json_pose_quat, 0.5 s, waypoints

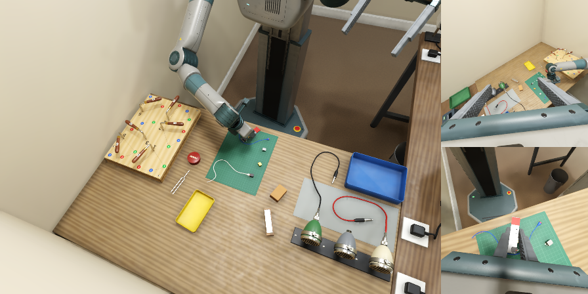R 435 138 17, -45 14 -88, 30 95 0, 23. L 364 433 568, 75 -17 -64, -29 -95 -8, 128. Camera 1049 487 1056, -40 -35 -85, -56 83 -8
{"right": {"position": [0.435, 0.138, 0.017], "rotation": [0.240, -0.148, -0.959, -0.035], "gripper": 0.023}, "left": {"position": [0.364, 0.433, 0.568], "rotation": [0.024, 0.893, -0.149, 0.423], "gripper": 0.128}}

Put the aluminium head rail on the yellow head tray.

{"right": {"position": [0.430, 0.159, 0.046], "rotation": [0.237, -0.197, -0.950, -0.048], "gripper": 0.000}, "left": {"position": [0.366, 0.424, 0.489], "rotation": [0.061, 0.882, -0.224, 0.410], "gripper": 0.051}}
